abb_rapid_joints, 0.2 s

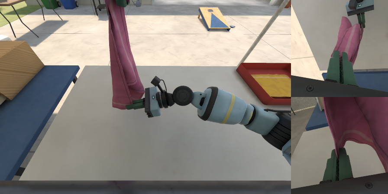R joints 86 33 -78 104 111 -29 -50, 462 65 148, 0 95 -31, 100 0 1, 2. L joints 160 14 -96 77 117 -98 125, 497 47 480, 25 0 -97, -86 47 -22, 3. Torso joints 409. Base. Head 0 50. Camera 189 0 530, 64 0 -77, 0 -100 0
T_ROB_R: MoveAbsJ [86.3,32.8,-77.7,104.0,111.1,-28.9,-50.0], vmax, fine, tool0;
T_ROB_R: g_MoveTo 2.0;
T_ROB_L: MoveAbsJ [159.9,14.2,-95.6,76.7,117.3,-98.0,125.2], vmax, fine, tool0;
T_ROB_L: g_MoveTo 2.7;
Set_torso [409.2];
Set_base [0.0,0.0,0.0];
Set_head [0.0,50.0];

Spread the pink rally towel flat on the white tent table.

T_ROB_R: MoveAbsJ [88.0,34.4,-78.6,105.3,110.6,-29.3,-48.6], vmax, fine, tool0;
T_ROB_R: g_MoveTo 0.4;
T_ROB_L: MoveAbsJ [159.9,14.9,-95.7,77.3,117.3,-97.7,126.2], vmax, fine, tool0;
T_ROB_L: g_MoveTo 2.3;
